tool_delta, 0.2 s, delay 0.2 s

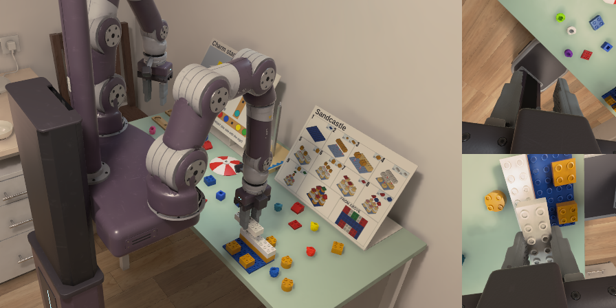R 124 957 1074, 0 100 0, -79 0 -61, 30. L -180 733 1362, 0 100 0, 95 0 -32, 41. Base. Camera 1057, 4 56 83, 100 -7 0

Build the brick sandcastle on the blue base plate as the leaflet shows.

R529548525499500500470 L499500499500500500500 B500500500
